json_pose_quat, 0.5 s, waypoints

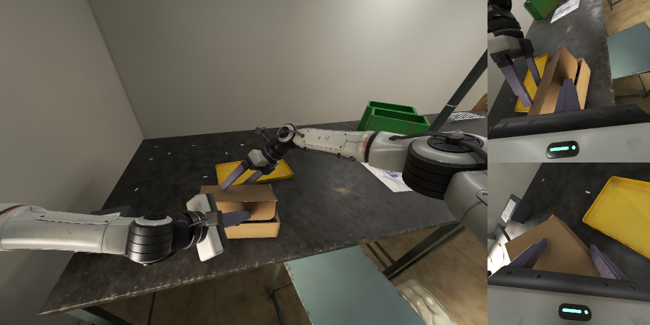R 590 27 106, 0 64 -77, 59 -62 -51, 110. L 443 -4 124, 56 -60 -58, -83 -38 -41, 0. Base. Head 0 37. Camera 157 0 531, 80 0 -60, 0 -100 0
{"right": {"position": [0.590, 0.027, 0.106], "rotation": [0.323, -0.893, -0.294, -0.106], "gripper": 0.110}, "left": {"position": [0.443, -0.004, 0.124], "rotation": [0.070, 0.694, -0.553, 0.456], "gripper": 0.000}, "base": [0.000, 0.000, 0.000], "head": [-0.001, 0.640]}

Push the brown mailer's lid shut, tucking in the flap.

{"right": {"position": [0.586, 0.027, 0.099], "rotation": [0.323, -0.885, -0.316, -0.111]}, "left": {"position": [0.435, -0.003, 0.110], "rotation": [0.068, 0.695, -0.552, 0.455]}, "head": [0.000, 0.640]}
